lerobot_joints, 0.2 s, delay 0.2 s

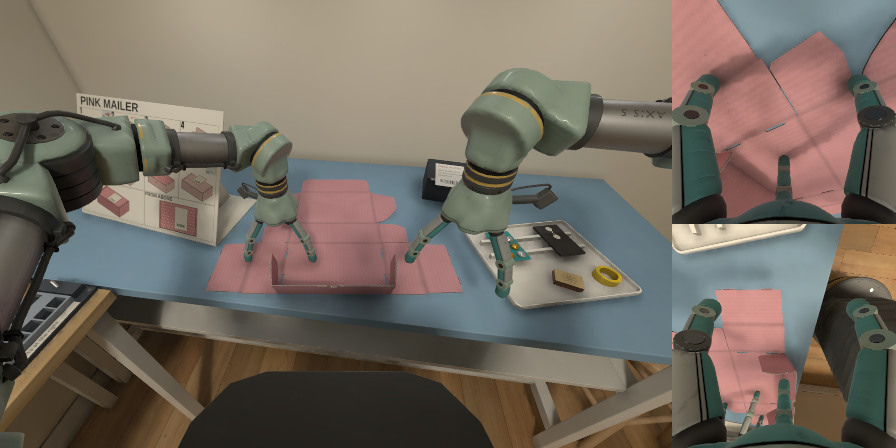R joints 112 44 -98 119 -114 113 67, 427 -211 126, 4 -8 -100, -86 51 -8, 142, tips 0 -82 147, 71 41 146, -71 41 147. L joints 102 22 -113 82 -101 87 29, 564 122 13, 0 0 -100, 100 -1 0, 142, tips 0 82 146, 71 -41 146, -71 -41 146. Torso joints 214. Base. Head 0 41. Camera 108 -1 477, 75 0 -66, 0 -100 0
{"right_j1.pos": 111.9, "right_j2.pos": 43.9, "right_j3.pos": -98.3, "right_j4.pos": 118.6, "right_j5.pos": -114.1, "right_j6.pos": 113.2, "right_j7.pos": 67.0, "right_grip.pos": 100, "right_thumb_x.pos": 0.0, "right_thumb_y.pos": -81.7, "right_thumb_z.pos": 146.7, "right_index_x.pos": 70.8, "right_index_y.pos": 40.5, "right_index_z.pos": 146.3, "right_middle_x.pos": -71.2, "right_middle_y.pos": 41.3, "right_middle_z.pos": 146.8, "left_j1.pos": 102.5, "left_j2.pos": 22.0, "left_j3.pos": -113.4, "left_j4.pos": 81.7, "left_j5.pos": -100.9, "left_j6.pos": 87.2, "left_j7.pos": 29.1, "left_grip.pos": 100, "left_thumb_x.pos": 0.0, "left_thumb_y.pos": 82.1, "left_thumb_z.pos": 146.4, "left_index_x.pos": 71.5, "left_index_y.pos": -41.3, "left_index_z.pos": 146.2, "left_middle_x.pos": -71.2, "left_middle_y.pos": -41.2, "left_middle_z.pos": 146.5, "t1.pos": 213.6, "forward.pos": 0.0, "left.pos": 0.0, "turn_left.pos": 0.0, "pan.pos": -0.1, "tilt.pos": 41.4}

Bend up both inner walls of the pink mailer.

{"right_j1.pos": 110.0, "right_j2.pos": 44.4, "right_j3.pos": -97.1, "right_j4.pos": 116.1, "right_j5.pos": -114.0, "right_j6.pos": 113.4, "right_j7.pos": 73.9, "right_grip.pos": 84, "right_thumb_x.pos": 0.0, "right_thumb_y.pos": -67.2, "right_thumb_z.pos": 147.0, "right_index_x.pos": 56.0, "right_index_y.pos": 32.0, "right_index_z.pos": 146.7, "right_middle_x.pos": -58.1, "right_middle_y.pos": 33.8, "right_middle_z.pos": 147.1, "left_j1.pos": 107.0, "left_j2.pos": 24.3, "left_j3.pos": -113.1, "left_j4.pos": 83.1, "left_j5.pos": -99.2, "left_j6.pos": 91.0, "left_j7.pos": 29.1, "left_grip.pos": 83, "left_thumb_x.pos": 0.0, "left_thumb_y.pos": 67.4, "left_thumb_z.pos": 146.4, "left_index_x.pos": 55.6, "left_index_y.pos": -32.6, "left_index_z.pos": 146.4, "left_middle_x.pos": -57.5, "left_middle_y.pos": -33.0, "left_middle_z.pos": 146.6, "t1.pos": 213.5, "forward.pos": 0.0, "left.pos": 0.0, "turn_left.pos": 0.0, "pan.pos": 0.0, "tilt.pos": 41.4}
